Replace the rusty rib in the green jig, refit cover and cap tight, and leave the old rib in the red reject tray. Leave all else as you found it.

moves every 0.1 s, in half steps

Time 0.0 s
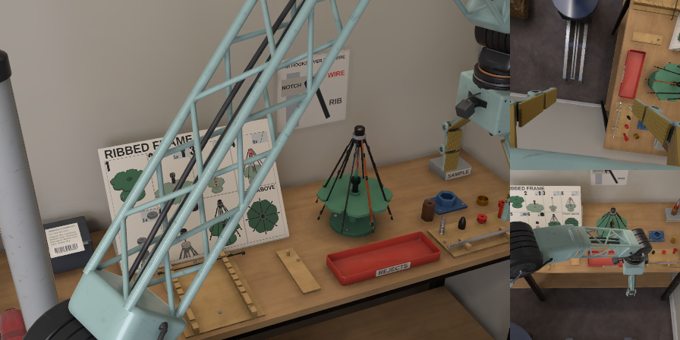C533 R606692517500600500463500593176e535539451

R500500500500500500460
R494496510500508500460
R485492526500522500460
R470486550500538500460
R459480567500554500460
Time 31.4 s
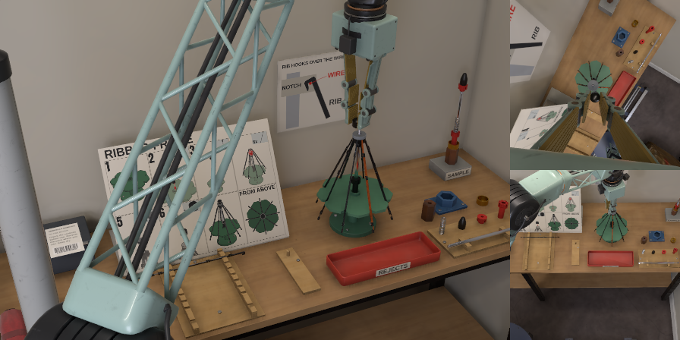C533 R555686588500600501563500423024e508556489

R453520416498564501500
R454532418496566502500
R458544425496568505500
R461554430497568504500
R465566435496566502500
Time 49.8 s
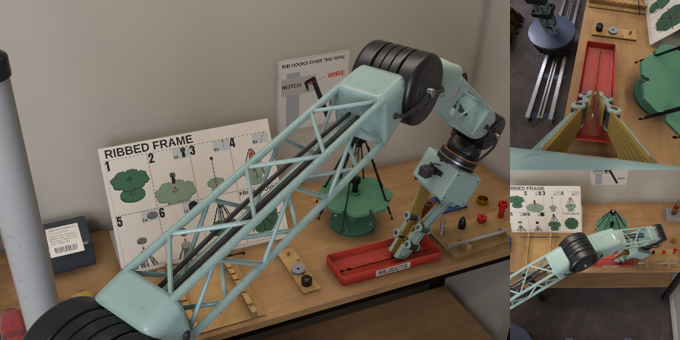C533 R583758560456588484467500594013e555623496

R506442503500500500507
R496414500
R474416494
R437444484
R405478476
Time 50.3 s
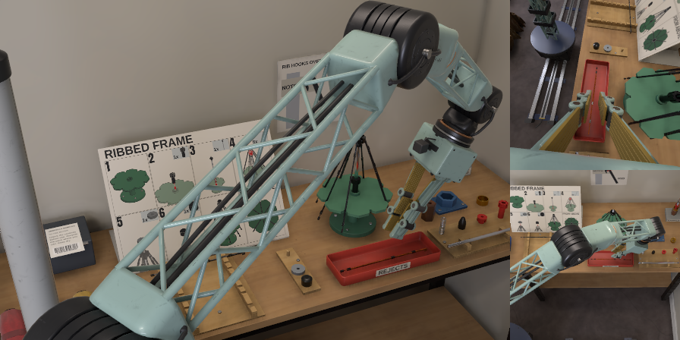C533 R578742558456589485467499594020e551605493

R386500473498498501500
R384500474
R383500476
R383502481
R383502485
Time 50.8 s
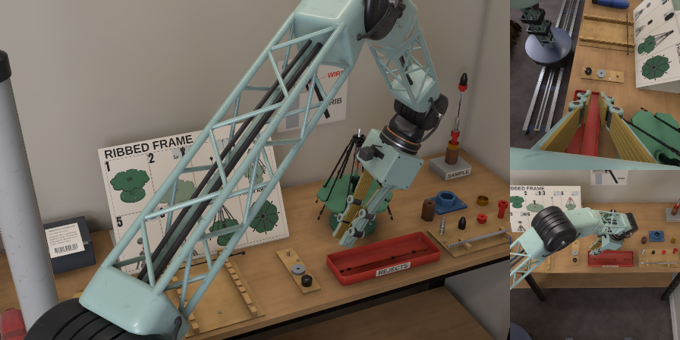C533 R546742552457589485466499594020e536586494

R383502490497500504500
R382502495
R382504500
R382504504497498504500
R381502507
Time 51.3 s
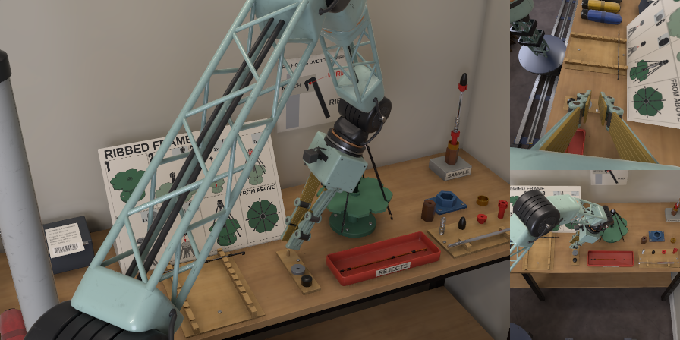C533 R515743551456588484466500594020e520577499

R381502511
R381502511500500504500
R382504513
R383504515500500504500
R385506514
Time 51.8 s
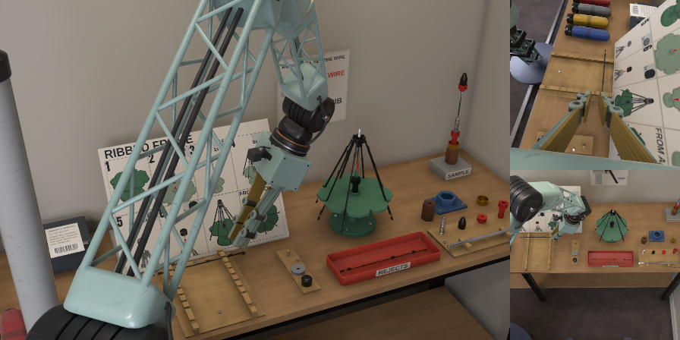C533 R485744555455588483465501594020e502573505

R391514513500500504500
R422528507
R457540505500500504500
R488532502
hold
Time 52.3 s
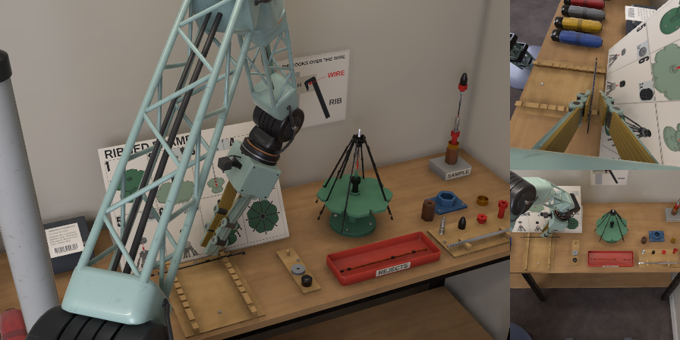C533 R471750556454587482465501594020e492577510

hold
hold
hold
hold
R502510495
R501520488500498500500
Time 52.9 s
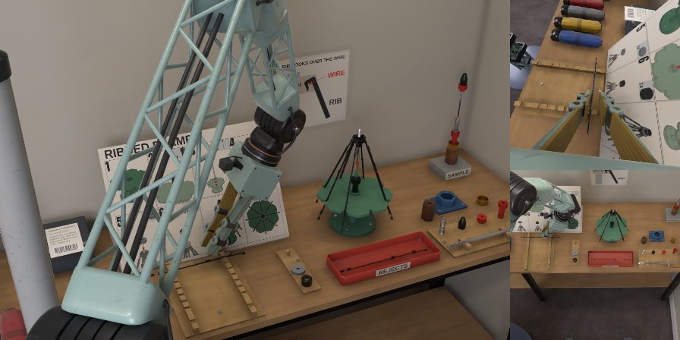C533 R471750556453587483465500594020e493577510

R501526488
R500526496500498500500
R500524500
R501522502
R500514500
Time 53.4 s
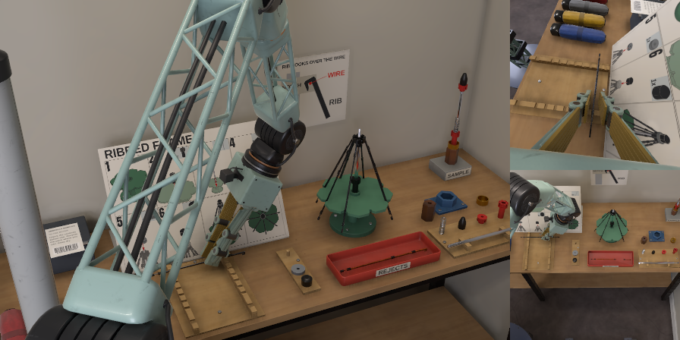C533 R471757554453586482464500593020e494582513

hold
hold
R500498500500500500480
hold
hold
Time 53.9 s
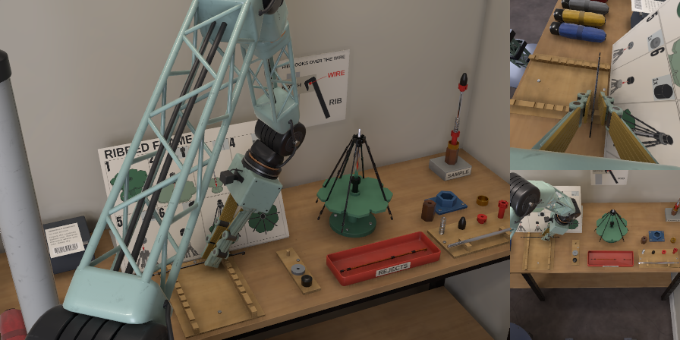C533 R471758554453586482464500593014e494582513

hold
hold
hold
hold
hold
R500476500
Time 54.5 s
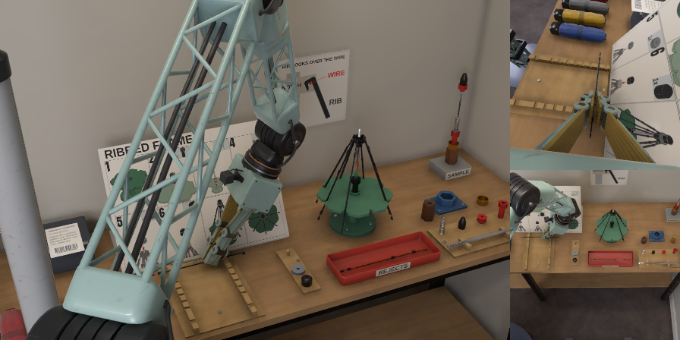C533 R471757554453586482464500593004e494582513

R503450501502500499500
R512430501507498501500
R525430500514492501500
R554438503524484507500
R580446505534478509500
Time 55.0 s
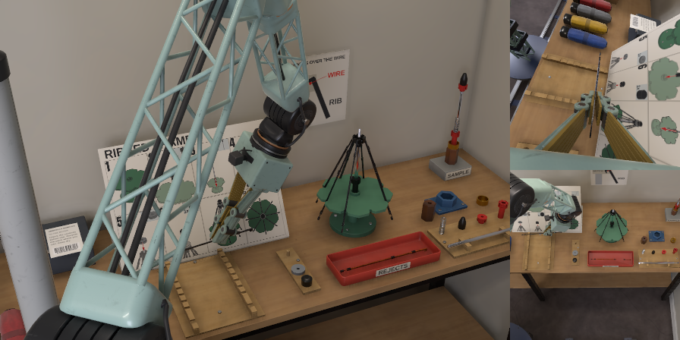C533 R479741555453588491457487589004e496569504

R600456505541474510500
R605460505544472506500
R605460505546472501500
R602460504546470496500
R603458506546470489500
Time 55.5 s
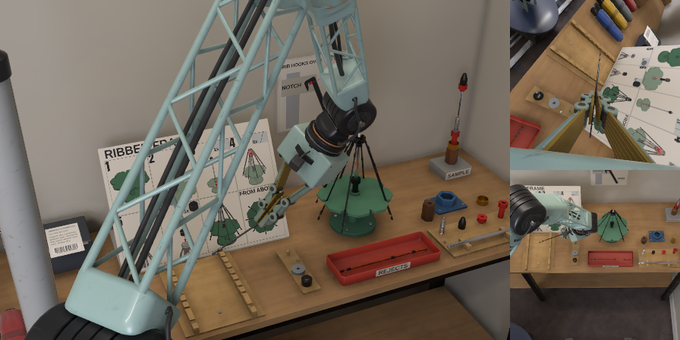C533 R505730556451586513437454563004e514560490

R605460505546470484500
R603460506545470483500
R604460508543470479500
R604460512543468475500
R602462518543468470500
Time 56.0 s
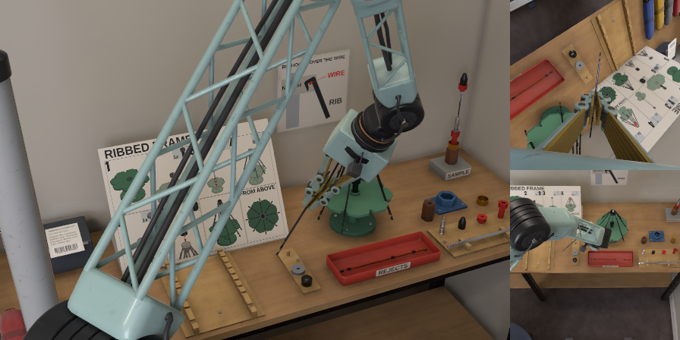C533 R532720558459585534416450522004e526553476

R604462526542466468500
R601466532540466465500
R600468542538464461500
R593470548538466457500
R586476554535466459500
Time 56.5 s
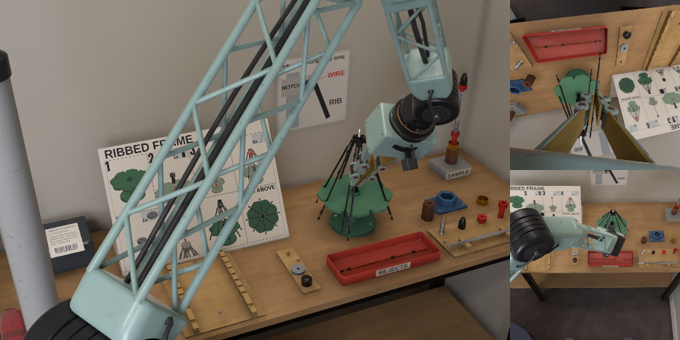C533 R558712567471582550404479479004e533551468

R570486555529470462500
R545502555522478473500
R517518550513488482500
R499524541509496491500
R491522530504500495500
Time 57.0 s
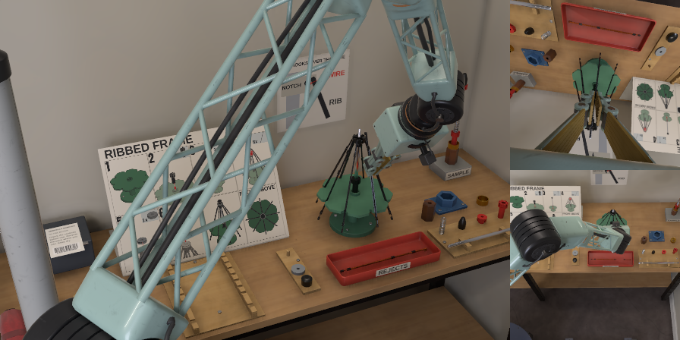C533 R566714579477579556407499463004e536557472

R492516518
R492514511
R496508505
hold
hold
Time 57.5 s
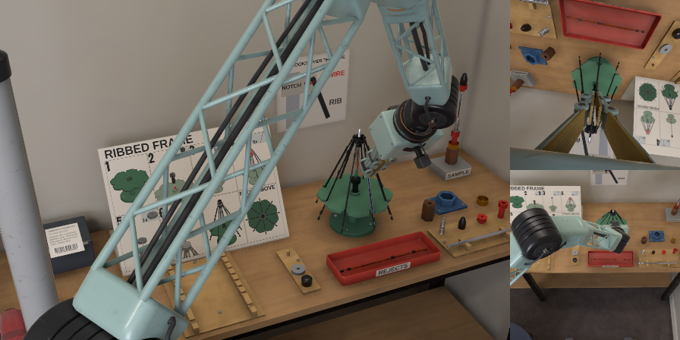C533 R564716581478579557407500464004e535559474

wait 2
R498502501
R499504503
R499506503
R499508503502498499500
R499510503
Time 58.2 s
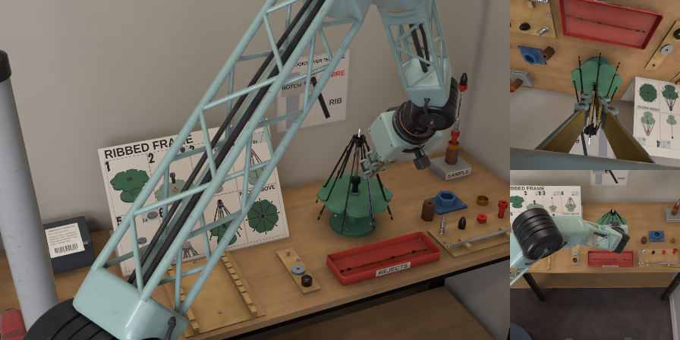C533 R564717582478579557407501463004e535559475

R499512503
R498510501
R498508501
R500508500
R501508497
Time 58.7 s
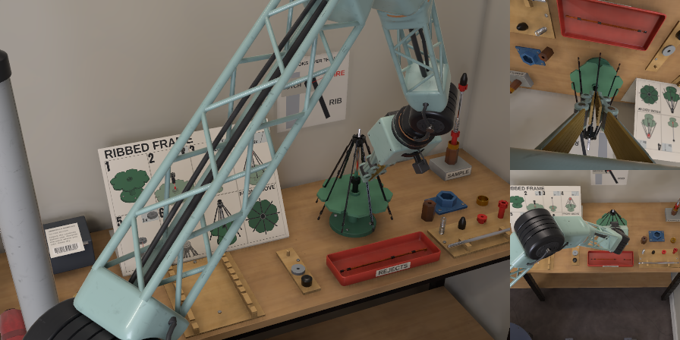C533 R564720582478579557407501463004e536561476

R501506497
hold
hold
R500502500499500498510
R500502500500500500508
hold
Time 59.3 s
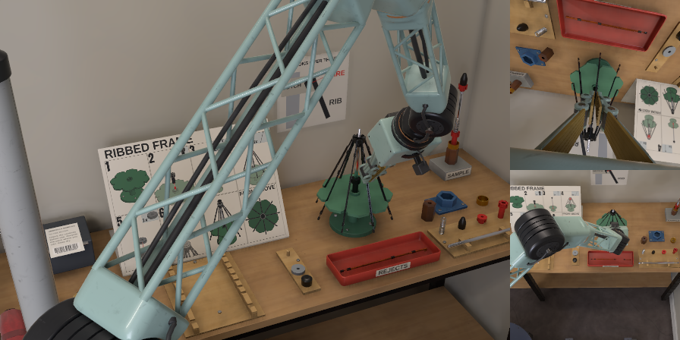C533 R564720582478579557407501463004e536561476

hold
hold
hold
hold
R509490479
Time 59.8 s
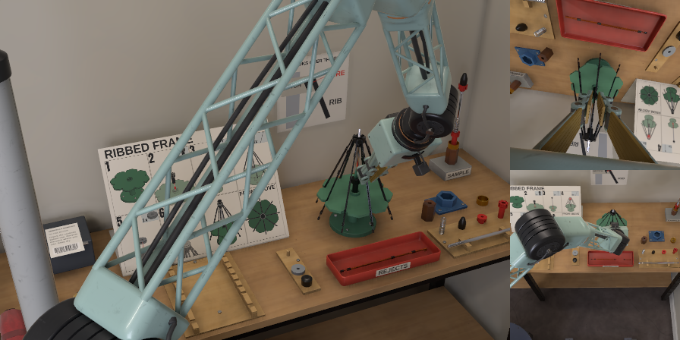C533 R564720582477579557407501463014e537562476

R514482454497500499530
R501482429489502501500
R474498421479504502500
R443520431470502503500
R420536443463500499500
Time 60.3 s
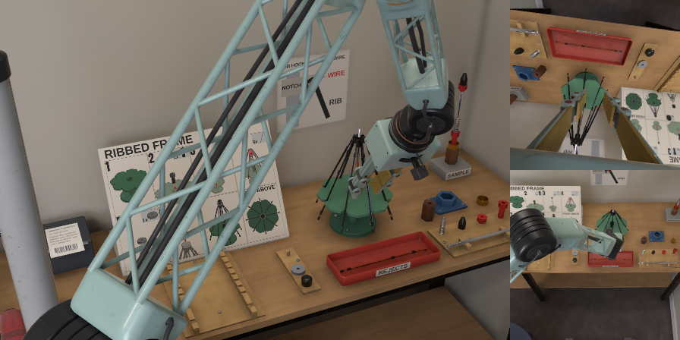C533 R559720564478586547406495465044e534553470

R406548455460498497500
R404546456460496494500
R407544454463496490500
R408546456464496488500
R406548455466496484500
